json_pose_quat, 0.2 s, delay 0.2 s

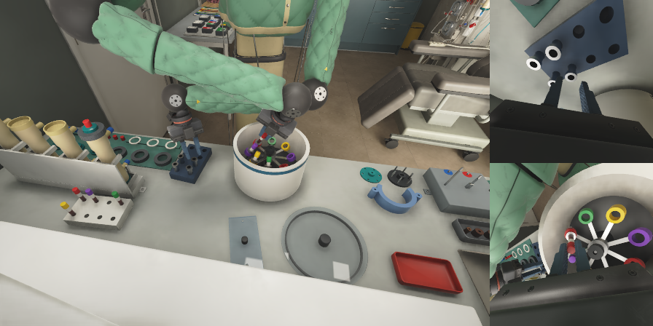R 543 -72 942, -43 -24 -87, 41 81 -42, 15. L 520 -331 852, 26 14 -95, -45 89 1, 33. Base. Camera 1141 -199 1429, -69 7 -72, 9 100 1
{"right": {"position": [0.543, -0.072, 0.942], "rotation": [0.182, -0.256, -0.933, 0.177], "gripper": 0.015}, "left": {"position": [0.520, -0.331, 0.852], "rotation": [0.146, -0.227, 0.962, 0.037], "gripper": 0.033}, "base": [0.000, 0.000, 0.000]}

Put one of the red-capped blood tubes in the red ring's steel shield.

{"right": {"position": [0.524, -0.083, 0.905], "rotation": [0.184, -0.256, -0.932, 0.177], "gripper": 0.000}, "left": {"position": [0.520, -0.331, 0.847]}}
